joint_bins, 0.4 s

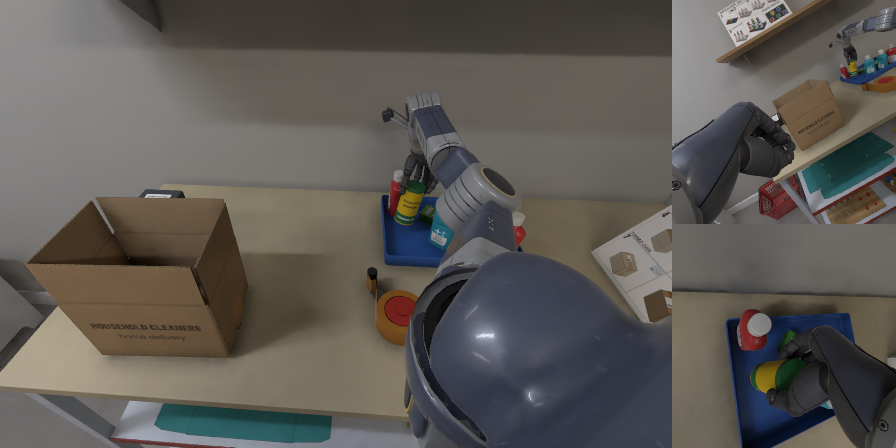R joints 62 85 -63 19 52 -82 47, 451 -710 139, 1 36 -93, -1 -93 -36, 45, tips 17 18 124, 21 76 125, 3 82 126, -12 78 121, -27 74 109. L joints 84 76 -51 84 132 -95 -42, 398 340 353, 9 -50 -86, -51 72 -47, 0, tips 15 -41 123, 22 -51 125, 5 -49 125, -13 -51 122, -28 -53 109. Torso joints 611. Base. Head -45 41. Camera 93 -62 631, 53 -54 -65, -71 -70 0

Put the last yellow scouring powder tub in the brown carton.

151 132 131 212 148 98 142 100 127 117 131 129 136 129 128 131 129 128 129 128 128 128 128 127 128 128 128 128 128 128 0 128 128 128 128 128 128 128 128 128 128 128 128 128 128 128 128 128 128 128 128 128
